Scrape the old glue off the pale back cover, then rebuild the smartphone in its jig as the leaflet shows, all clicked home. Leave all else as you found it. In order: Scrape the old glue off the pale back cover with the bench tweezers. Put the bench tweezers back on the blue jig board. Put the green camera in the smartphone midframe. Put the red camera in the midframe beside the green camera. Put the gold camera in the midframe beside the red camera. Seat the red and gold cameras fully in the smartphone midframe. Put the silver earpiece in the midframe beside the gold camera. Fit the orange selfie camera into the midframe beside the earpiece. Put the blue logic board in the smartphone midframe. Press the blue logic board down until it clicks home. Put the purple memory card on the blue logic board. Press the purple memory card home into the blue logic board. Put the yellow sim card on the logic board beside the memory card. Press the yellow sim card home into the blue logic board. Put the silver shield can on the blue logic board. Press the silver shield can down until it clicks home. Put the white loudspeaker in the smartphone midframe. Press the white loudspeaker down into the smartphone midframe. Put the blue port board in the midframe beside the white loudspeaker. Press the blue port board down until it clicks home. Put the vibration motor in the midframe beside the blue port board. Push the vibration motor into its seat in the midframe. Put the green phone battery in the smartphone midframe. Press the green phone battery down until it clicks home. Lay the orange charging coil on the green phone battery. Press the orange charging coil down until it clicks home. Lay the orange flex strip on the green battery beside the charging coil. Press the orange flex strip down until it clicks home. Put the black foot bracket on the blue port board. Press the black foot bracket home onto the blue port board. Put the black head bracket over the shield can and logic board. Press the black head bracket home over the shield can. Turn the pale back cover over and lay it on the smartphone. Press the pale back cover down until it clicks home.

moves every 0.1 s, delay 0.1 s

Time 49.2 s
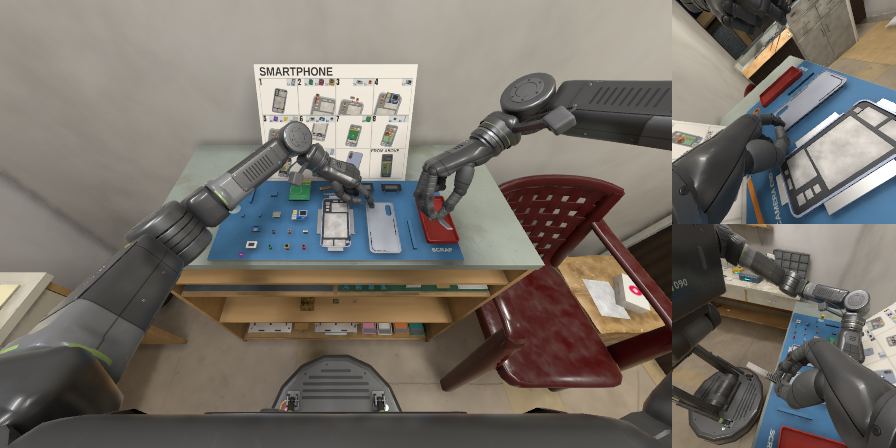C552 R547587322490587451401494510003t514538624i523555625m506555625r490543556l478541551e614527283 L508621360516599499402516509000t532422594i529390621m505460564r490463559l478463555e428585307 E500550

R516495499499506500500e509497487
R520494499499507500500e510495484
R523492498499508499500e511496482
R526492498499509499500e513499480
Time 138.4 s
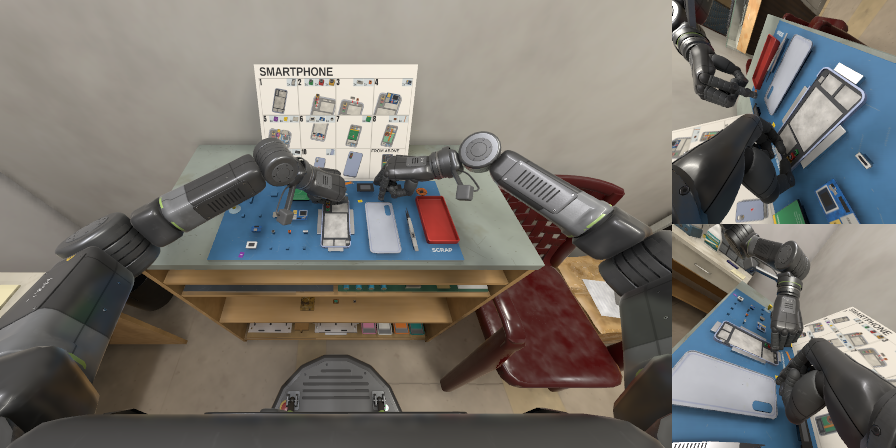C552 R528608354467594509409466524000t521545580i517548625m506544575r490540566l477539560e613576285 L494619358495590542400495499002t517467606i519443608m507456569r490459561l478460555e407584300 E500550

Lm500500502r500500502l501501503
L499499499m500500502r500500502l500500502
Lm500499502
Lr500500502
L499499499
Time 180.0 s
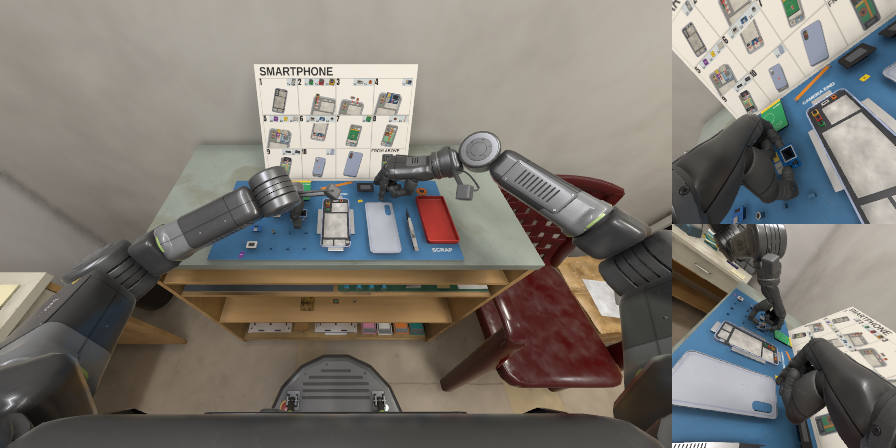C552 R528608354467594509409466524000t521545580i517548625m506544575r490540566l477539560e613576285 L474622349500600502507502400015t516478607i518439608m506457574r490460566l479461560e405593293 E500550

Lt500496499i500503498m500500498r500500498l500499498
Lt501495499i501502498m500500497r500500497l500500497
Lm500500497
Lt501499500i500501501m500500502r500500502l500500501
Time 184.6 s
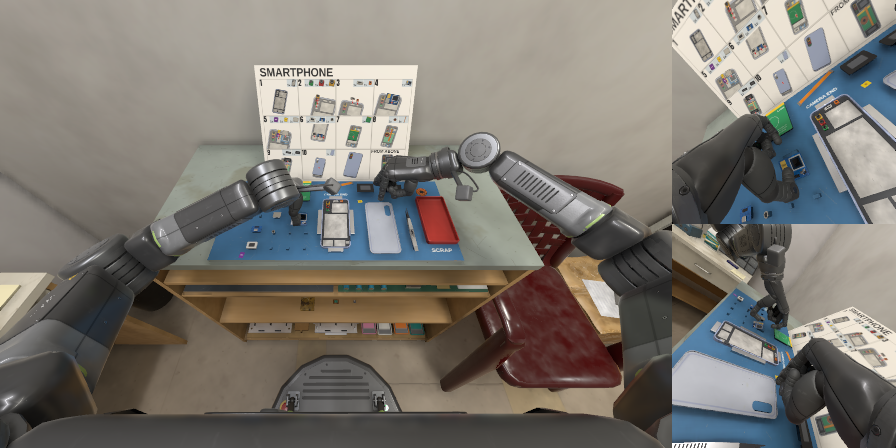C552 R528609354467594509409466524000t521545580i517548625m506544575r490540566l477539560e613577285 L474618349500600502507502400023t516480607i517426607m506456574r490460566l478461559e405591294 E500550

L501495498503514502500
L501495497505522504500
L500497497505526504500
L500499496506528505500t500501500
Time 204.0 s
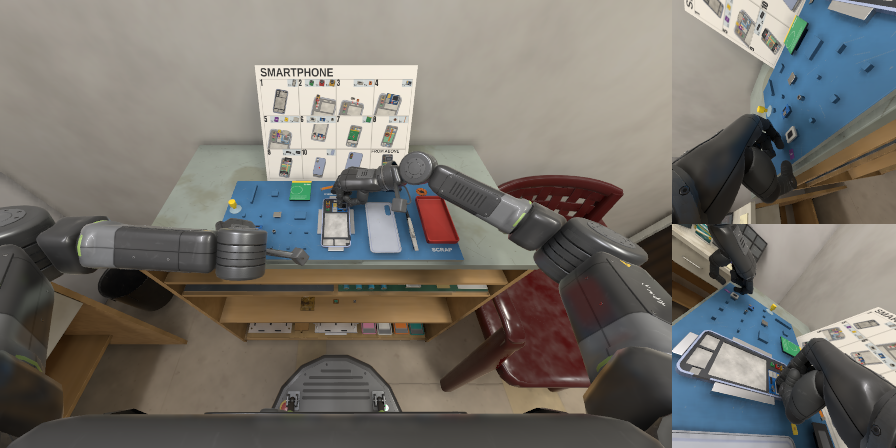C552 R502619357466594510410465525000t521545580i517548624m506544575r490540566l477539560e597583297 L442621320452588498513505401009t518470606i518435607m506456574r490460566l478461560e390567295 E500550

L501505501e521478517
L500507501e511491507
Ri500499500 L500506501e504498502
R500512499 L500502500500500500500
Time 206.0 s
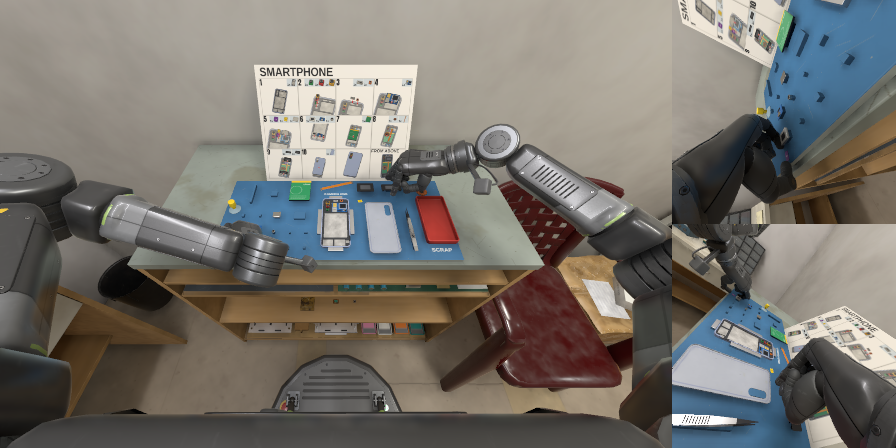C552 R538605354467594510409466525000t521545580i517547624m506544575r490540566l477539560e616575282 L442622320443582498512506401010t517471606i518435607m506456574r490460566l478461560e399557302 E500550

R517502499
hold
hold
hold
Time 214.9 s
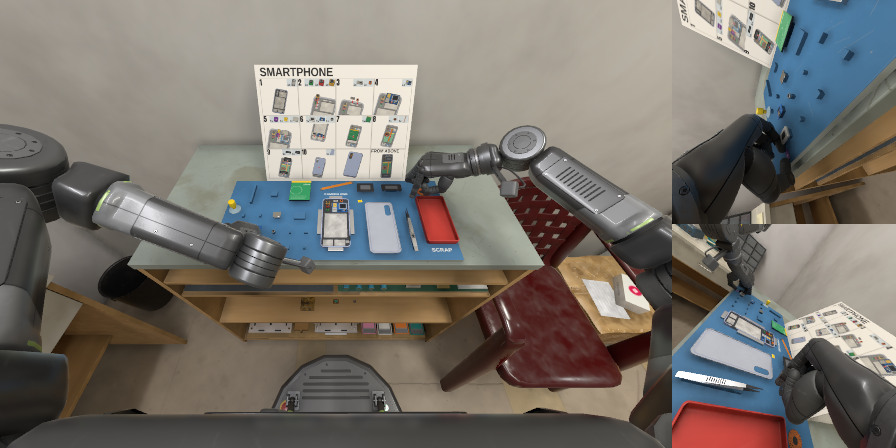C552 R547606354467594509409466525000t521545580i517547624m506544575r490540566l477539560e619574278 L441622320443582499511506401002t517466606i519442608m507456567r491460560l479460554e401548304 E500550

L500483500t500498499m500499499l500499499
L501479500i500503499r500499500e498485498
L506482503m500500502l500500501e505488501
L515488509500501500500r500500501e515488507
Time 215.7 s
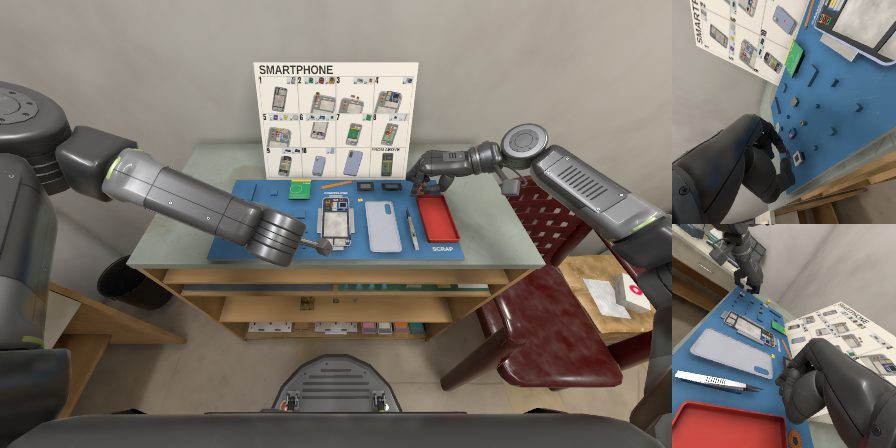C553 R547605353467594509409466525000t521545580i517547624m506544575r490540566l477539560e619573277 L451613326442582501509507401002t518466606i518443609m507456567r490459560l478460554e410538307 E500550

L535497521502503500500
L535501521501503500500
L535499522501503499500
L536499522501503499500
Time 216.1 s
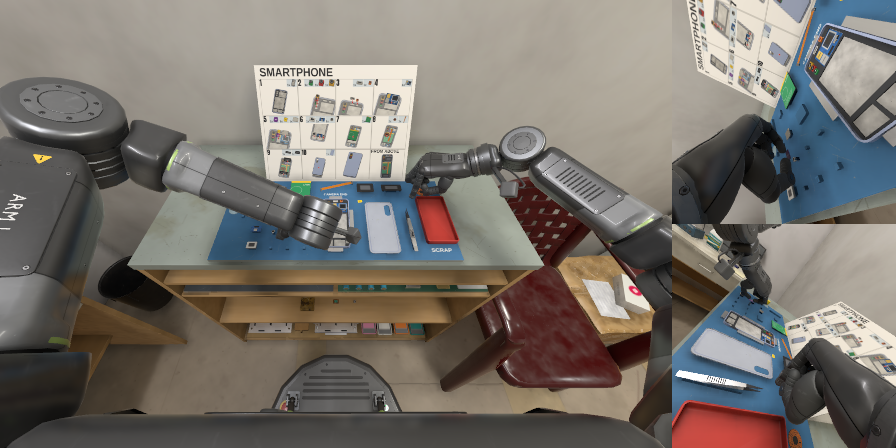C552 R547606354467594509409466525000t521545580i517547624m506544575r490540566l477539560e619574278 L466614336442581503505508400002t518467606i518443609m507456567r490459560l478460554e423540312 E500550

L535499521502503500500
L535499521502503500500
L534499521
L534499522501502499500e532505502
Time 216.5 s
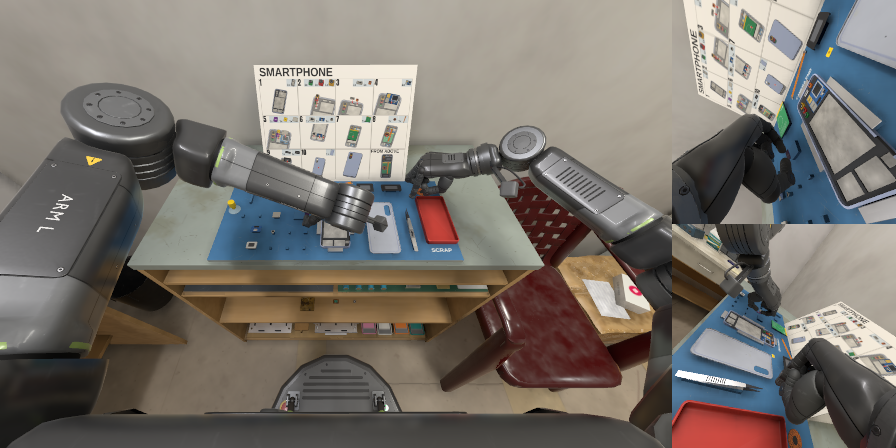C552 R547606354467594509409466525000t521545580i517547624m506544575r490540566l477539560e619574278 L480614344442581506502509400002t518467606i518443609m507456567r490459560l478460554e435543314 E500550

L533499520502503499500e531504501
L530500518t499497499i501505498l501500500e527507500
L522502513501502500500e519513500
L513507509t499498499i501504498e511516500
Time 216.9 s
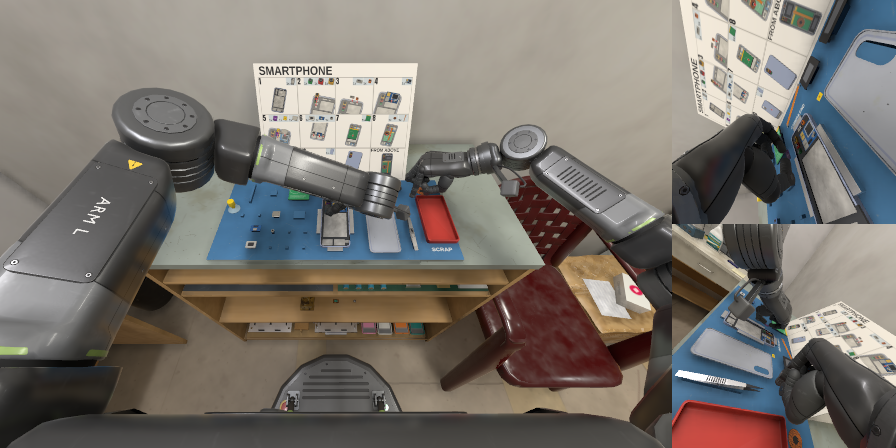C552 R547606354467594509409466525000t521545580i517547624m506544575r490540566l477539560e619574277 L493614353443581509500511401002t517467607i518443609m507456567r490459560l478460554e447545314 E500550

L505512504501501500500e503517500
L501513501e500517500
L500510499m500500501e500514500
hold
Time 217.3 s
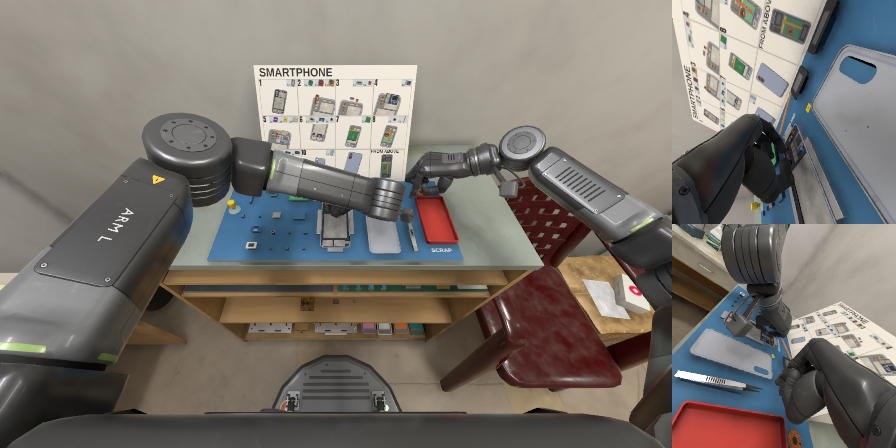C552 R547606354467594509409466525000t521545580i517547624m506544575r490540566l477539560e619574278 L495619355443581510498511401002t517467607i519443609m507456567r490459560l479459554e450552314 E500550

hold
hold
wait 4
L498499499
hold
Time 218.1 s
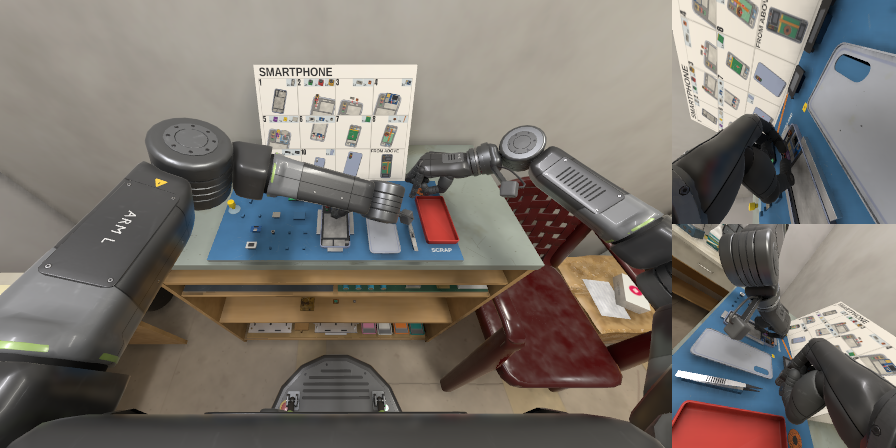C552 R547606354467594509409466525000t521545580i517547624m506544575r490540566l477539560e619574277 L496620354443581510498511401002t517467607i519443609m507456568r490459560l479459554e449553315 E500550

hold
hold
L499500499
hold
L499501499
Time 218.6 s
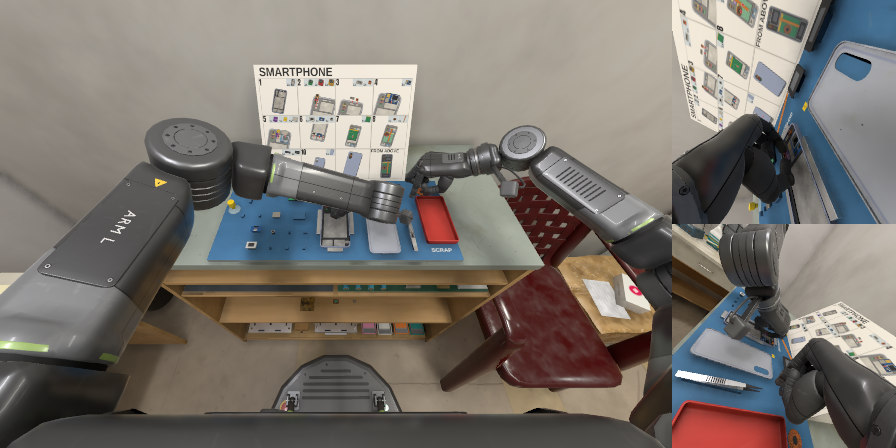C552 R547606354467594509409466525000t521545580i517547624m506544575r490540566l477539560e619574277 L495620355443581510498511401002t517467607i519443609m507456568r490459560l479459554e449553315 E500550

L499502499i500503498
Lt500499500i500501500
Lt500501500i500499500
Lt500502500i500498500
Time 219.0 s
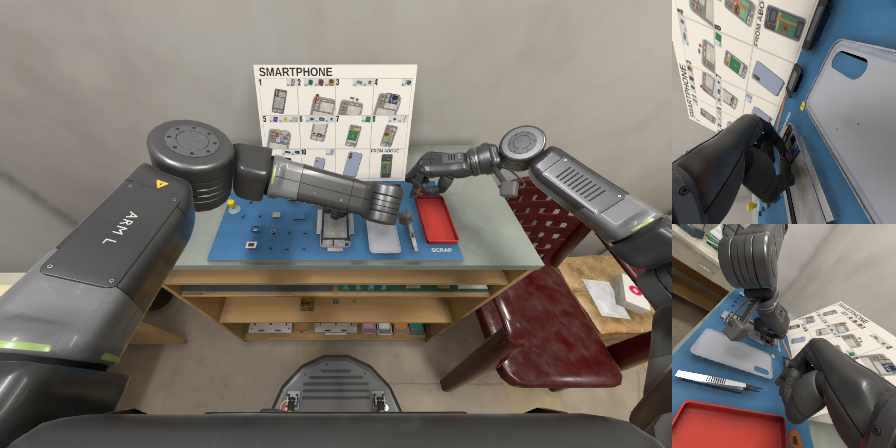C552 R547606354467594509409466525000t521545580i517547624m506544575r490540566l477539560e619574277 L495621354443581510498511401002t517467607i518443609m507456568r490459560l479459554e449554314 E500550

Lt500503500i500497500
Lt500504500i499494500m500500503r500500502l500500502
Lt500501500i499495499m500500504r500502503
Lm500500505r500502503l500500503
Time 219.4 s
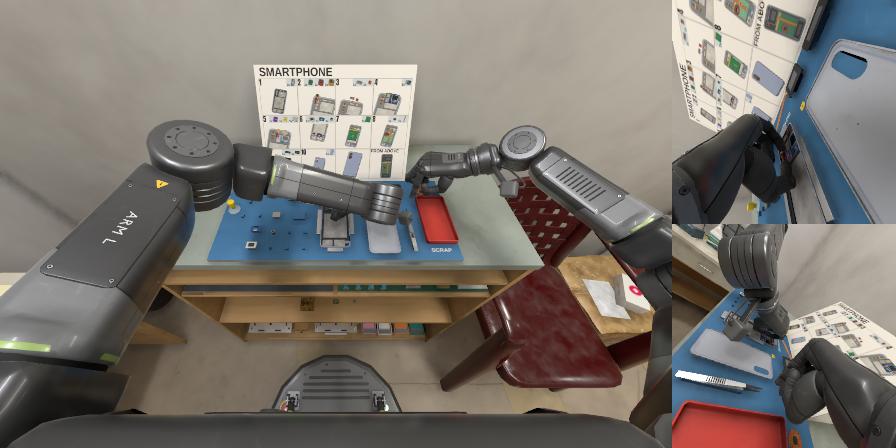C552 R547606354467594509409466525000t521545580i517547624m506544575r490540566l477539560e619574277 L495621354443581510498511401008t517470607i518438609m507456570r490459561l479460555e449554314 E500550

Li500499499r500501503
L499497499t501499500l500500502
R497499499 L499493498i500501500r500500502
R485498499 L499484498m500500501r500500502l500501501
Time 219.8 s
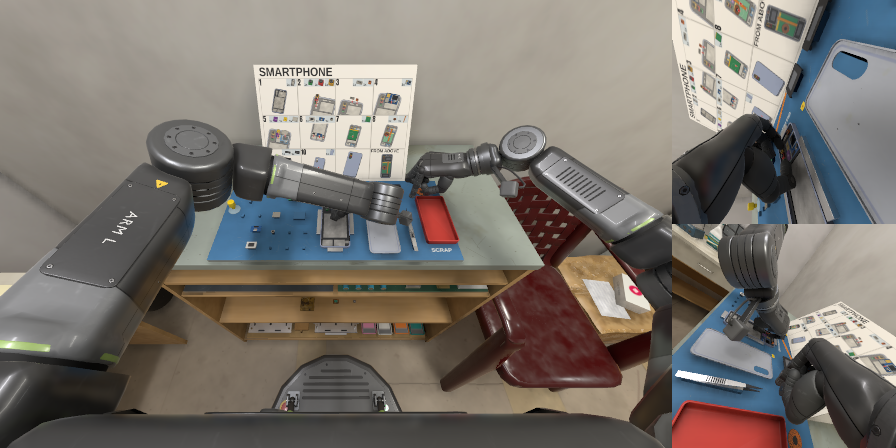C552 R547606354467594509409466525000t521545580i517547624m506544575r490540566l477539560e619574277 L495621354443581510498511401008t517469607i518436608m507456573r490460564l478460558e449554314 E500550

R470498499 L497476498500501499500
R455498499 L492475499498505496500r500499501
R447499500 L484480498495510493500l501501501
R442499500e478502524 L475488497492516489500
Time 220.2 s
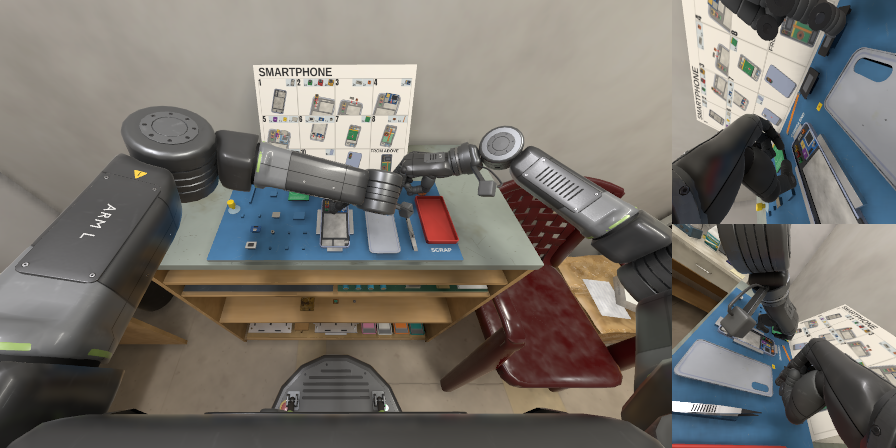C552 R534606354467594509409466525000t521545580i517547624m506544575r490540566l477539560e615575281 L493613354445583511494510401007t518469607i518437608m507457574r490460566l478461559e445549315 E500550

R442499500e476500525 L469494496491520486500
R443498499 L467497496490522484500
R445499499 L467498495490522484500e424497476
R452501499 L467498495489523484500
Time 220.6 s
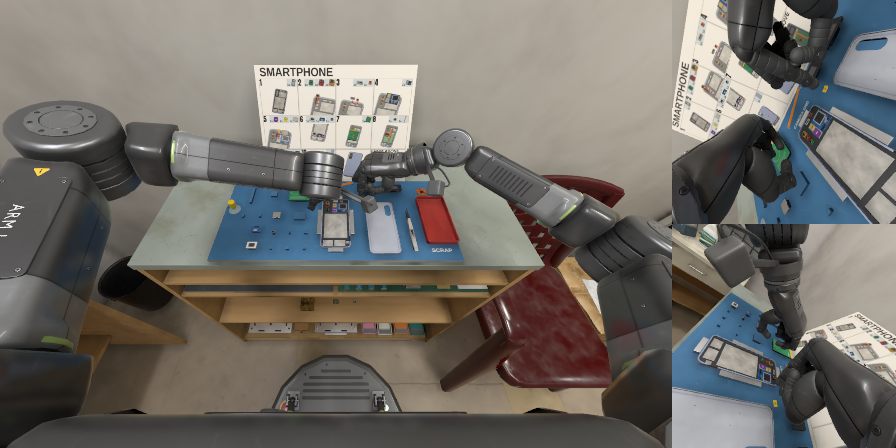C552 R512606354467594509409466525000t521545580i517547624m506544575r490540566l477539560e607576291 L483611353465593512469501405007t518469607i518437608m507457574r490460566l479461560e420546311 E500550

R461505499 L467498496489523484500
R476512499 L468499497490523484500
R489517499 L469500497490522484500
R499521499 L475501498492518487500
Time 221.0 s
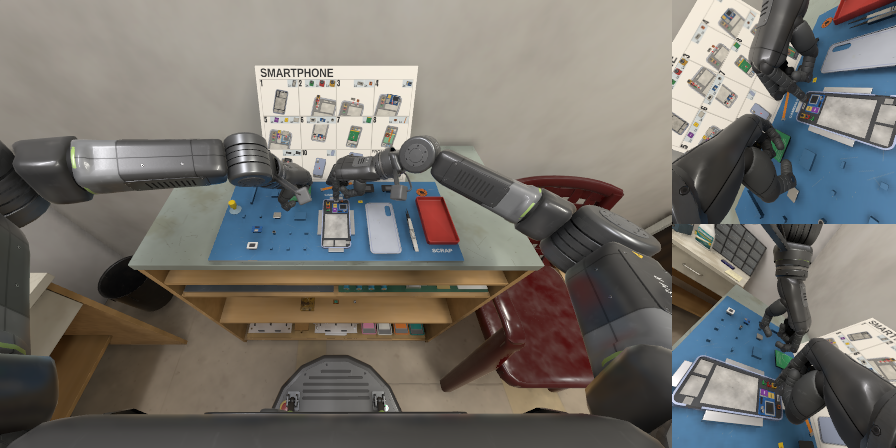C552 R499610354468594509409466525000t521545580i517547624m506544575r490540566l477539560e598578298 L472611352488599506441498419007t518469607i518437608m507457574r490460566l479461560e395547299 E500550

R501519499 L482502499494513490500
R501512499 L491502499497507495500
R501504500
hold
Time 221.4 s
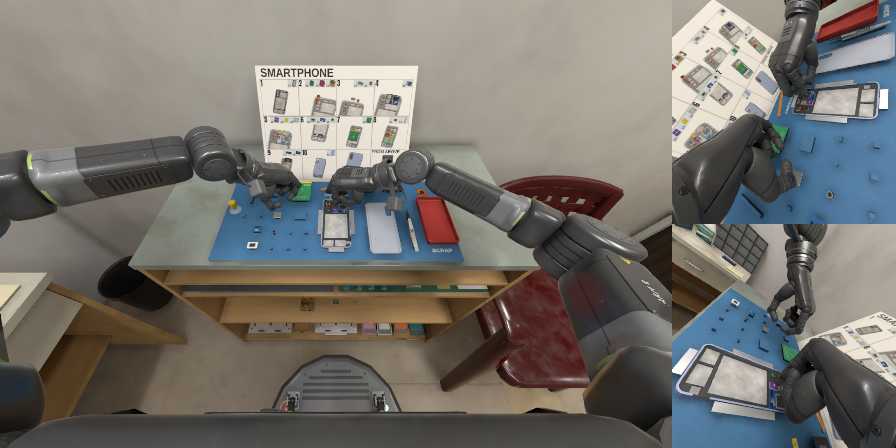C552 R499616354467594509409466525000t521545580i517547624m506544575r490540566l477539560e597582297 L466612351500600500429500430007t518469607i518437608m507457574r490460566l479461560e385550291 E500550

hold
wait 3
L502499499
hold
hold
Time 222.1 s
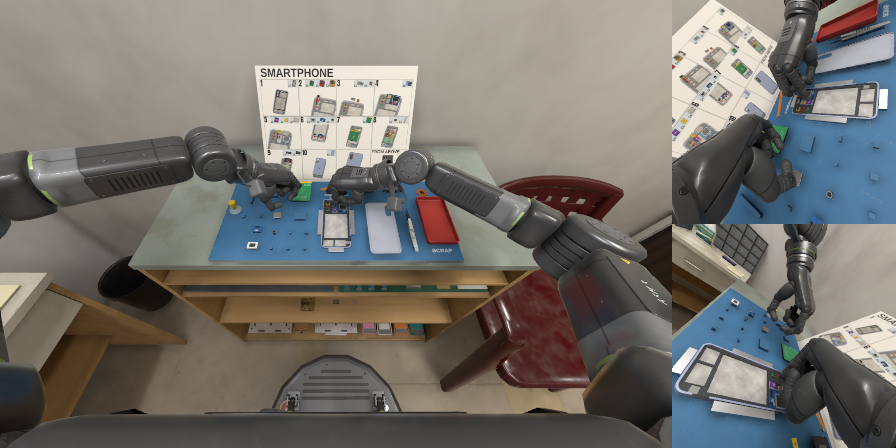C552 R499616355467594509409466525000t521545580i517547624m506544575r490540566l477539560e597582297 L466612351500600500429500430007t518469607i518437608m507457574r490460566l479461560e385550291 E500550

hold
R499504499
R499508500
R499510500
R500508500
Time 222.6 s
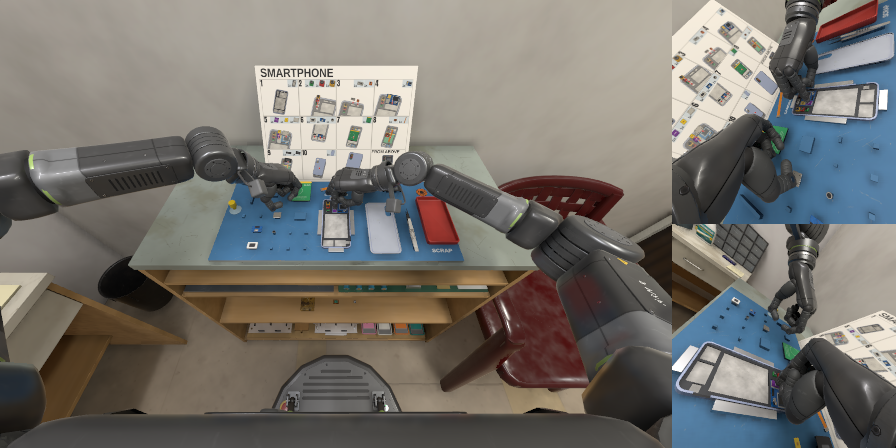C552 R499618355467594509409466525000t521545580i517547624m506544575r490540566l477539560e596583297 L466612351500600500429500430007t518469607i518437608m507457574r490460566l479461560e385550291 E500550

R501506499
Ri500502501
Ri500503501
hold
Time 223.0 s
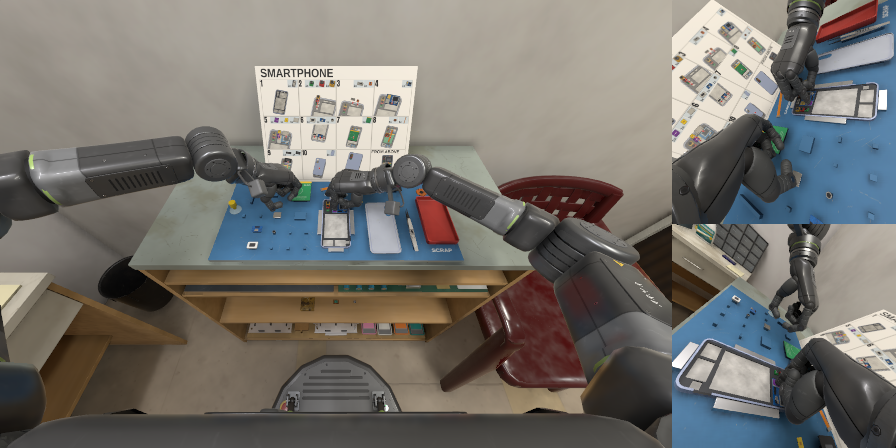C552 R498619355467594510410465525000t521544580i517547624m506544575r490540566l477539560e596584297 L466612351500600500429500430007t518469607i518437608m507457574r490460566l479461560e385550291 E500550

hold
R501504498
R500498499i499501500e501495502
R500492499
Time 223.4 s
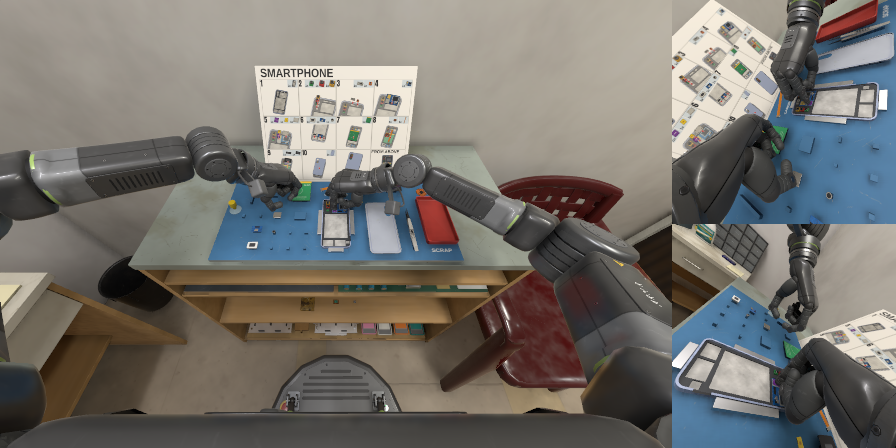C552 R499619355467594509410465525000t521545580i518547624m506544575r490540566l477539560e596584297 L466612351500600500429500430007t518469607i518437608m507457574r490460566l479461560e385550291 E500550

R500491499
hold
hold
hold
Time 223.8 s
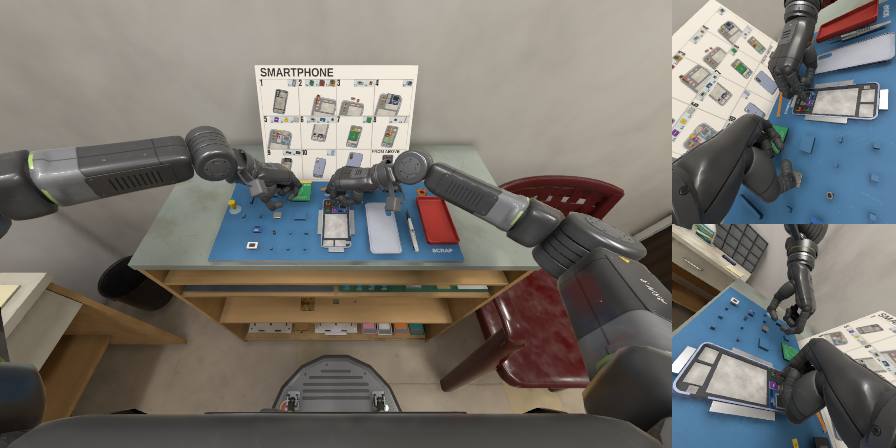C552 R499617355467594509409466525000t521545580i517548624m506544575r490540566l477539560e596581297 L466612351500600500429500430007t518469607i518437608m507457574r490460566l479461560e385550291 E500550

R500499499
R500493499
R500481499
R500470499 L506496500500502500500
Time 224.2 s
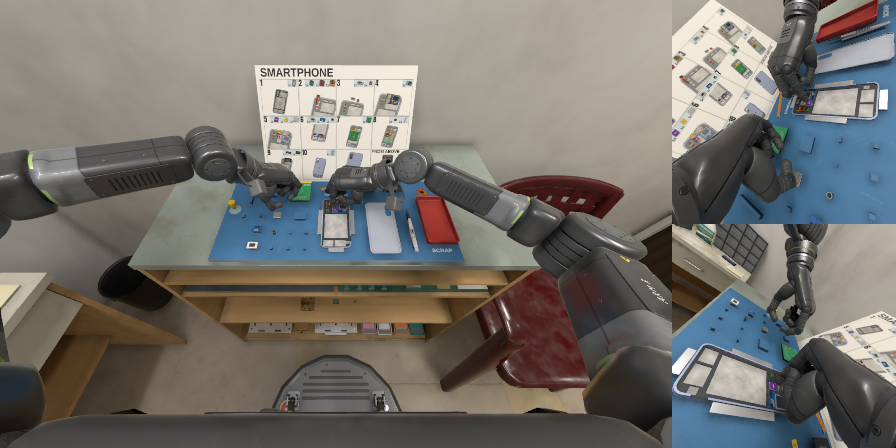C552 R499616355467594509409466525000t521545580i517548624m506544575r490540566l477539560e596581297 L466612351500600500429500430007t518469607i518437608m507457574r490460566l479461560e385550291 E500550

R500465499 L515490503501505500500
R510469498 L530488508503511501500e520494518
R526477495 L545492513504517502500e535496529
R543488493e529493482 L557497515504520502500e544501533
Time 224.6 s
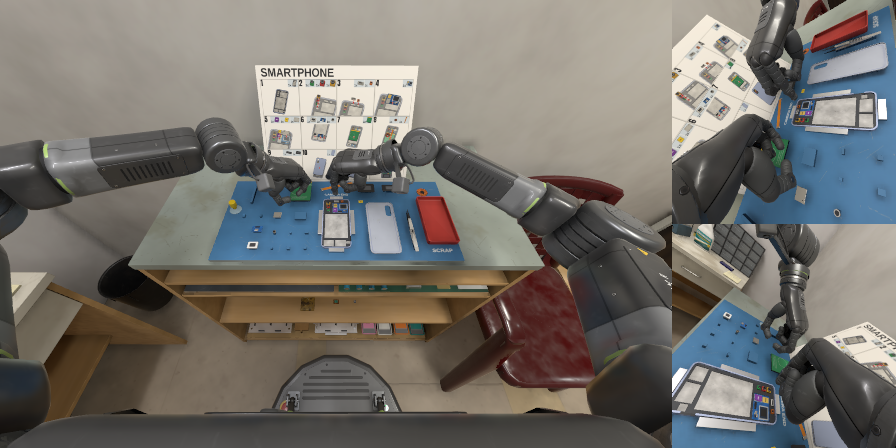C552 R501603354467594509409466525000t521545580i517548624m506544575r490540566l477539560e598576299 L474609353500600502422501437007t518469607i518437608m507457574r490460566l479461560e389548294 E500550

R552495491e533496475 L561499516504522502500e549506532
R555497491e533497471 L560498516505522502500e552508529
R555500489e530499470 L558499515505522502500e554511525
R554499490e528497470 L555500514505521501500e555513521
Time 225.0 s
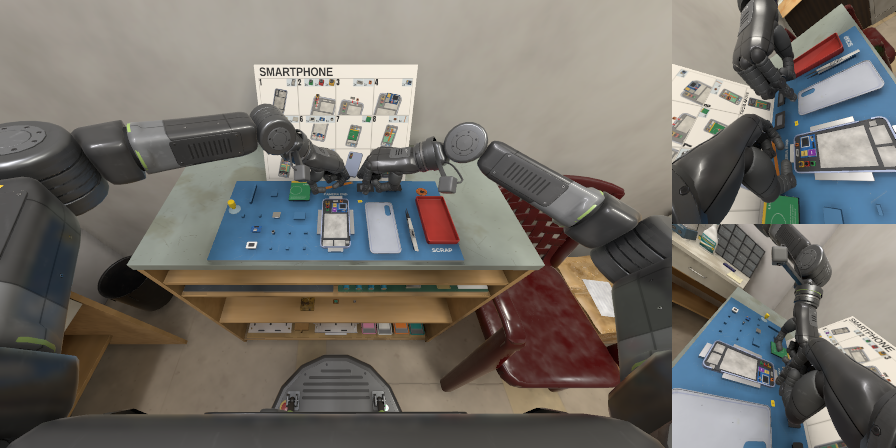C552 R520601351467594509409466525000t521545580i517548624m506544575r490540566l477539560e610573289 L497609360498600508407501463007t518469607i518437608m507457574r490460566l479461560e407549307 E500550

R554499490e525496470 L550501514505520501500
R554499491e523495470 L537507510504515501500
R554500490e521494471 L520515505
R554499490e519492472 L506521501
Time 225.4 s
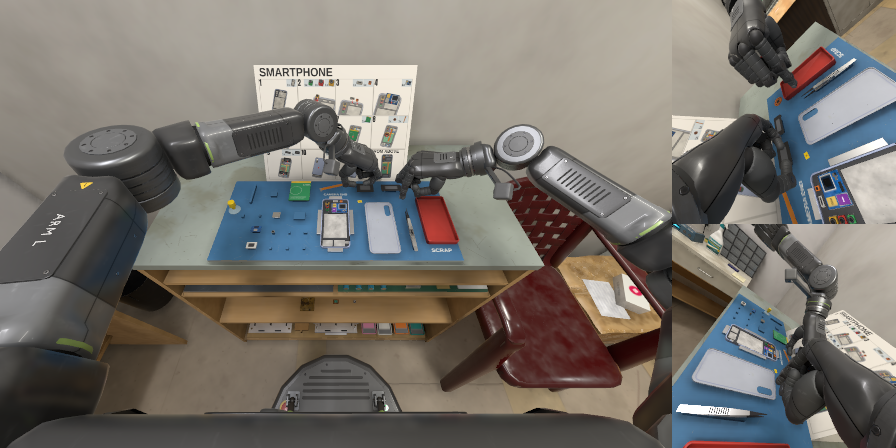C552 R542601348467594510409466525000t521545580i517548624m506544575r490540566l477539560e620572277 L515611365498599513401500486007t518469607i518437608m507457574r490460566l479461560e427554313 E500550

R553498490 L499522500
R547499491 L498517499
R538502493
R524503496
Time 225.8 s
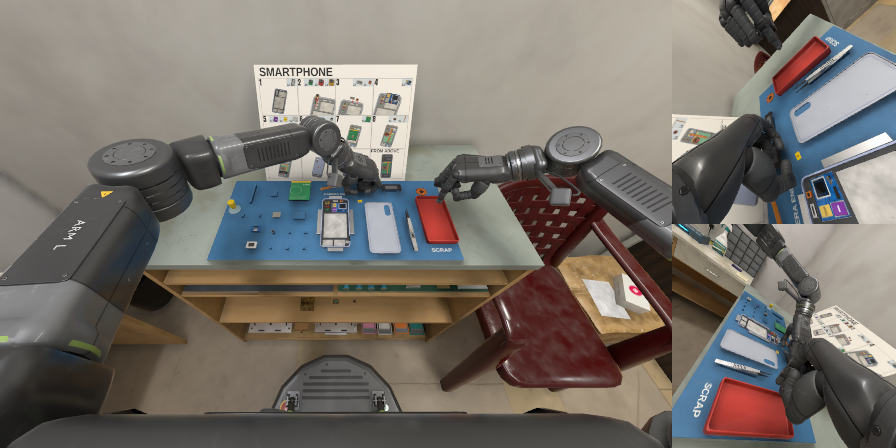C552 R562601344467594509409466525000t521545580i517548624m506544575r490540566l477539560e627569266 L516619366498599514401500486007t518469607i518437608m507457574r490460566l479461560e430559314 E500550

R510501498
R501500498
hold
R499499499 L499499499
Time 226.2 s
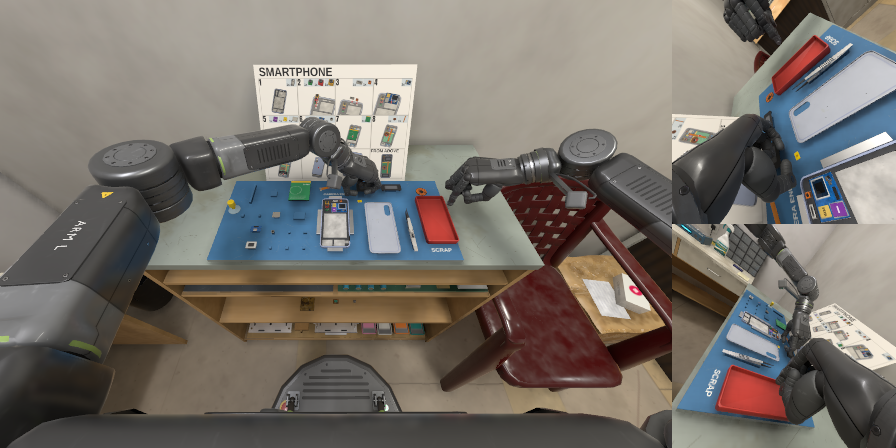C552 R567602344467594509409466525000t521545580i517548624m506544575r490540566l477539560e628569263 L515619366498599514401500486007t518469607i518437608m507457574r490460566l479461560e429560313 E500550

hold
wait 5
R498498499 L498498499
hold
R498499499
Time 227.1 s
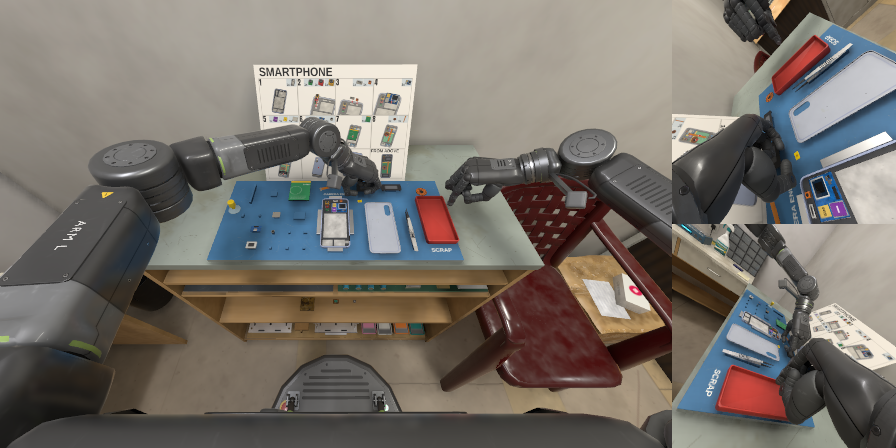C552 R567602344467594509409466525000t521545580i517548624m506544575r490540566l477539560e628569263 L515619366498599514401500486007t518469607i518437608m507457574r490460566l479461560e429560313 E500550

hold
L499499499
hold
L498492499
L498481499
L496475498499500501500t499506501i499495500
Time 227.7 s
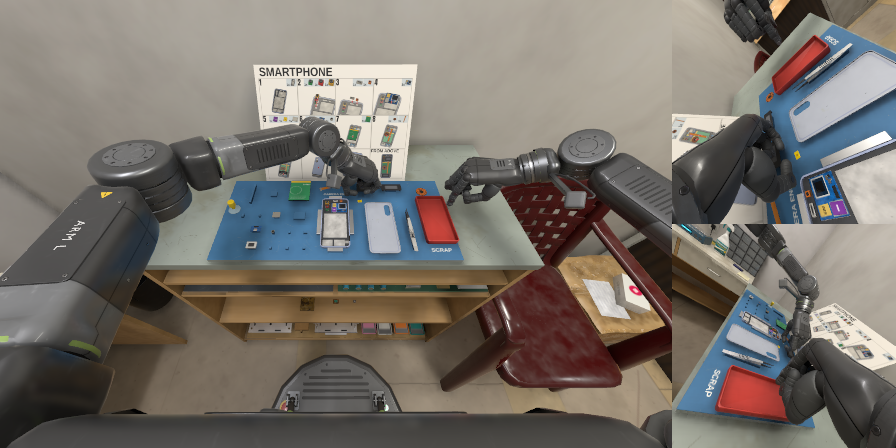C552 R566602344467594509409466525000t521545580i517548624m506544575r490540566l477539560e628569263 L515619366498599514401500486007t518469607i518437608m507457574r490460566l479461560e429559313 E500550

R499498499 L493481496497498503500t499511500i499489500
L490491494496497505500t498516501i498484501
L489496494495496506500t497516508i498483509
L489498494495496506500t498515514i499482517
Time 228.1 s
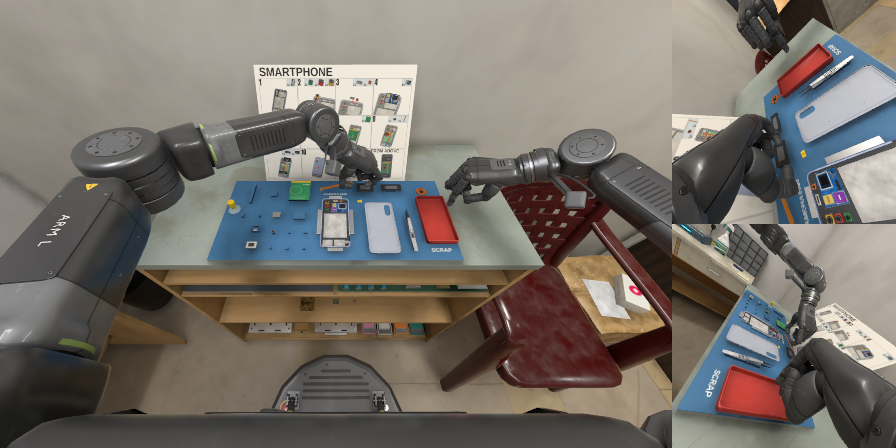C552 R566602344467594509409466525000t521545580i517548624m506544575r490540566l477539560e628569263 L513612365495599511401496484022t517479607i517427608m507456574r490460566l479461560e428555314 E500550

L489498494495496506500t501513515i499488515
L489499494495497506500t501508509
L489500494495497506500t502503504
L489499494496497506500t499501501
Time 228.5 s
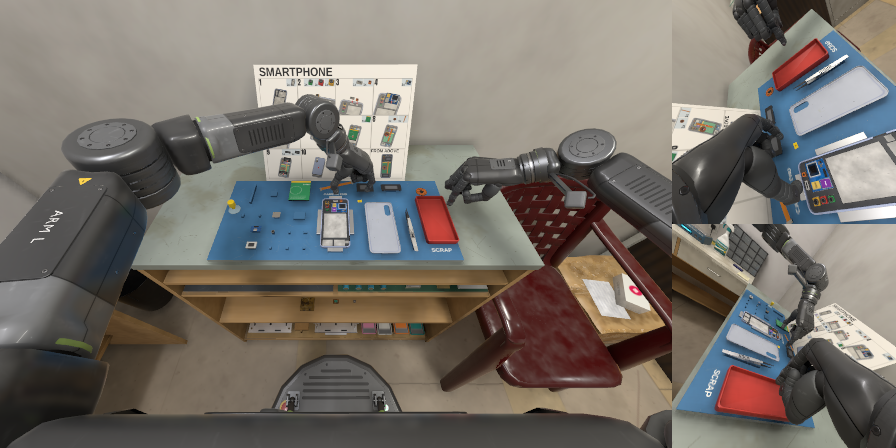C552 R566602344467594509409466525000t521545580i517548624m506544575r490540566l477539560e628569263 L508611362486599503403487480048t516496623i515409625m507456574r490460566l479461560e428552314 E500550

L489499494496497506500e502491500
L490500494496497505500
L491502494496497505500
L493502496497498503500
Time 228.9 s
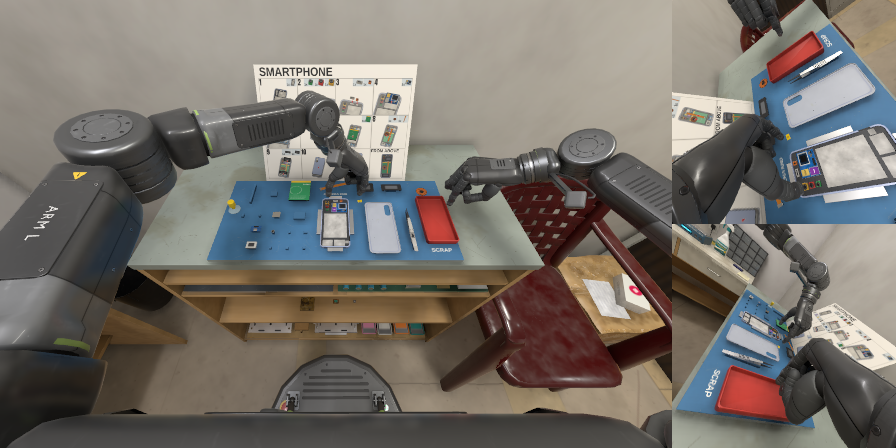C552 R566602344467594509409466525000t521545580i517548624m506544575r490540566l477539560e628569263 L504612360478598497405478477049t515497624i515409626m507456574r490460566l479461560e429549314 E500550

L496501498498499502500
L498500499
hold
hold
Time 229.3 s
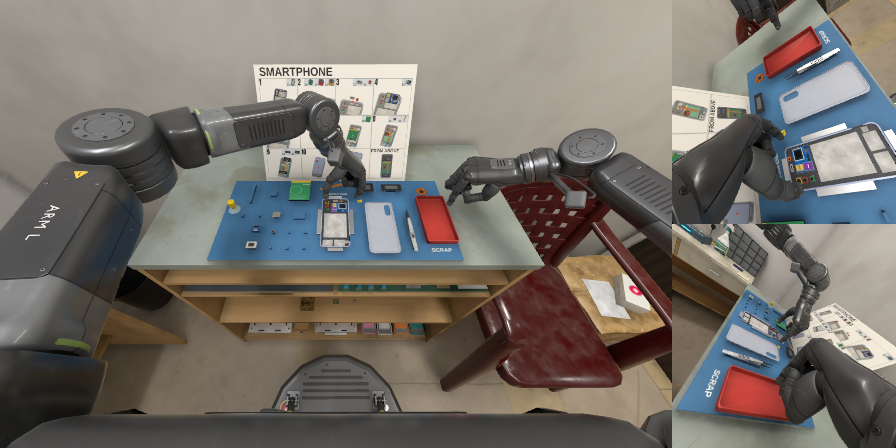C552 R566602344467594509409466525000t521545580i517548624m506544575r490540566l477539560e628569263 L503612359475597493406474476049t515497624i515409626m507456574r490460566l479461560e429549314 E500550

hold
L499502499
L499508499
L501511499
L504508500
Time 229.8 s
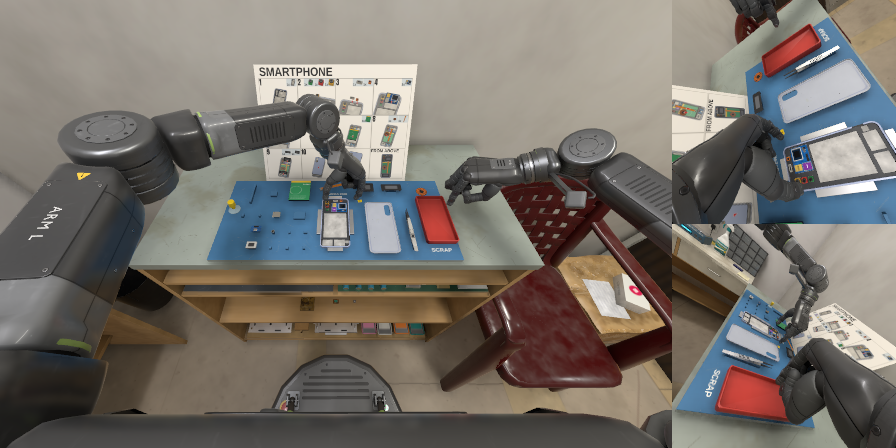C552 R566602344467594509409466525000t521545580i517548624m506544575r490540566l477539560e628569263 L502615359475597493407474476049t515497624i515409626m507456574r490460566l479461560e429550314 E500550

L507503500
L509500500
L510499500
L511499500i500497499
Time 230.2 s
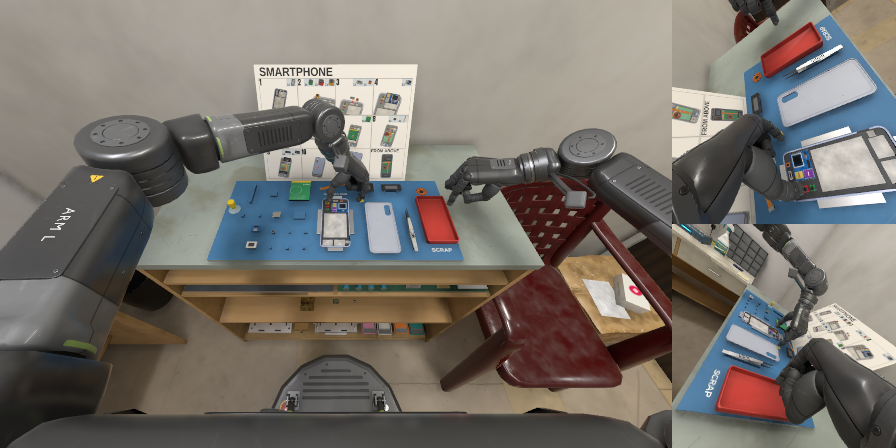C552 R567602344467594509409466525000t521545580i517548624m506544575r490540566l477539560e628569263 L506616360475597493406474476048t515497624i515411626m507456574r490460566l479461560e432552314 E500550

L509499500
Li501497499
L500496499
L497491499
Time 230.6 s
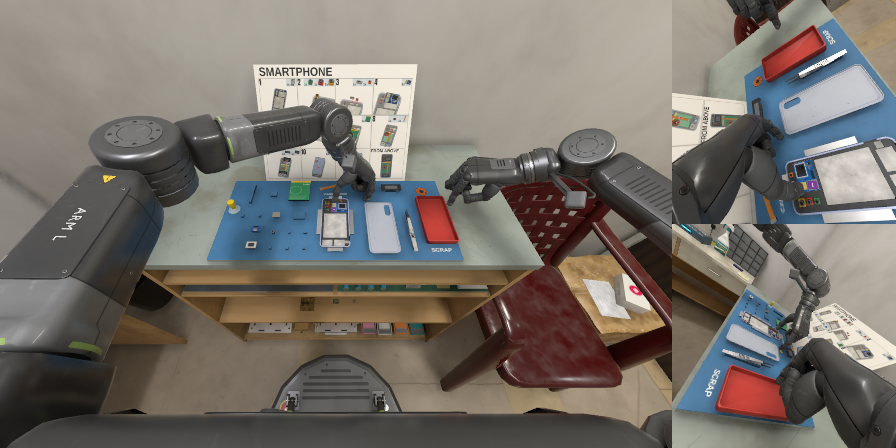C552 R566602344467594509409466525000t521545580i517548624m506544575r490540566l477539560e628569263 L509616360475597493407474476049t515497624i515409625m507456574r490460566l479461560e435552315 E500550

L497486499
L498485499i500501501
L500488499501500499500t500497497i499508492
L503491501502501497500t500492490i500513483e502494501
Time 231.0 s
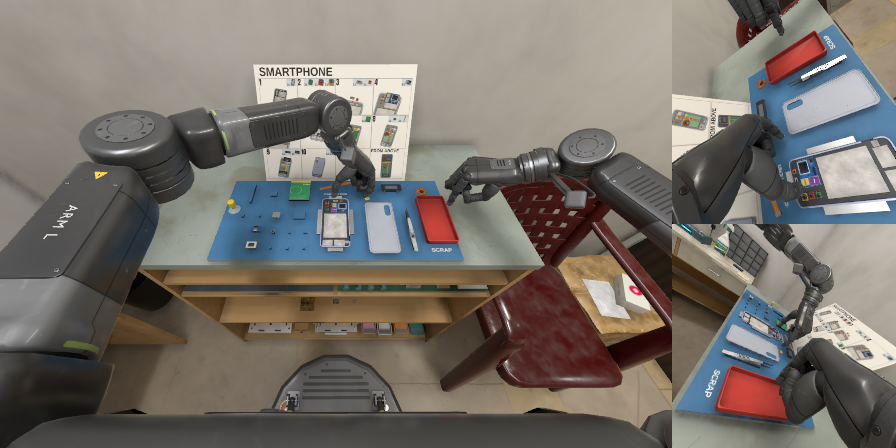C552 R566602344467594509409466525000t521545580i517548624m506544575r490540566l477539560e628569263 L508612360475597493406474476049t515497624i516408625m507456574r490460566l479461560e434550314 E500550

L506494503503502496500t501488483i501512483e502496500
L507496504504503495500i502509490e501501500
L508498503505504495500t501490491i501510498
L508499504505504494500t501490497i501511500
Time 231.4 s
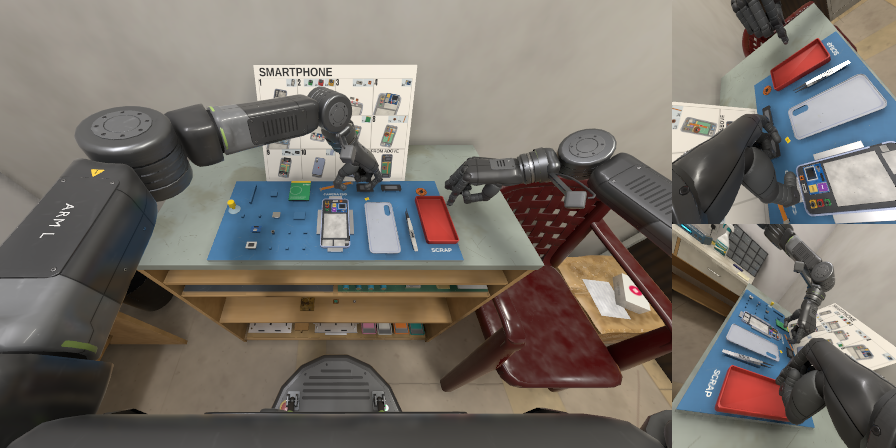C552 R566602344467594509409466525000t521545580i517548624m506544575r490540566l477539560e628569263 L511610362480598498405481477029t516485608i517424608m507456574r490460566l479461560e434549314 E500550

L509499504505504494500t501490499i501511500
L508499504504503494500t501491499i501506499
L508499504504503495500t501494500i501504500
L508498504505503495500t500495500i500502500
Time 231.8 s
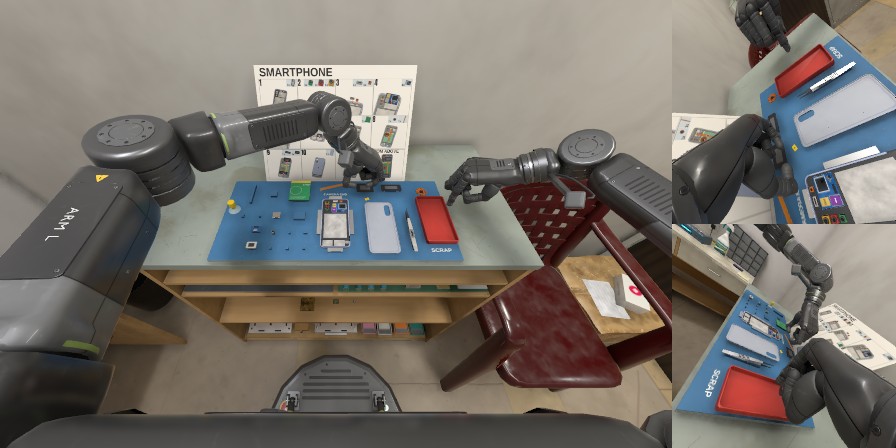C552 R566602344467594509409466525000t521545580i517548624m506544575r490540566l477539560e628569263 L515610364488599505402489481012t517473606i518436608m507456574r490460566l479461560e434552314 E500550

L508500504505504494500t499504500i500502500
L508501503505504493500t499502499i500504499m500500497r500500497l500499498
L507506503504504494500t500499500i500501500m499500500r500500499l500499500
L505512502t500499499i500501499
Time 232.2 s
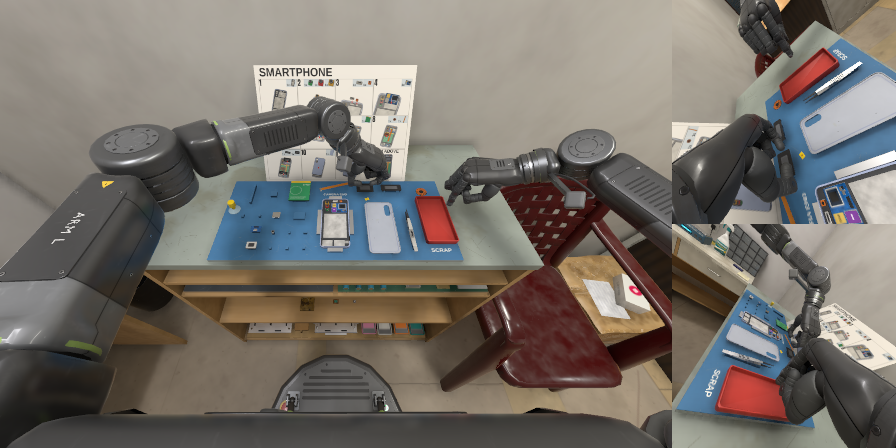C552 R566602344467594509409466525000t521545580i517548624m506544575r490540566l477539560e628569263 L519611366496599512401498486010t517473606i518439608m507456573r490460565l479461559e434555314 E500550

L503519501t501496499i501502499m500500499r500500498l500500499
L501520500501500499500t501499500i500499500m500500501r500500501l500501500
L500516499t501498500
Lt500499501
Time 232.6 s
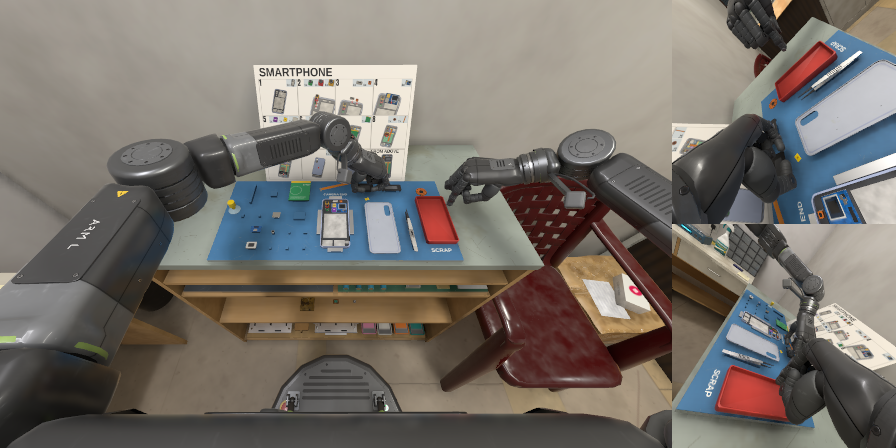C552 R566602344467594509409466525000t521545580i517548624m506544575r490540566l477539560e628569263 L521618367499599514401500488006t518469606i518439607m506457573r490460565l479461559e435560314 E500550

L499501499l500500501
hold
L499499499
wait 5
L499499499505497501500
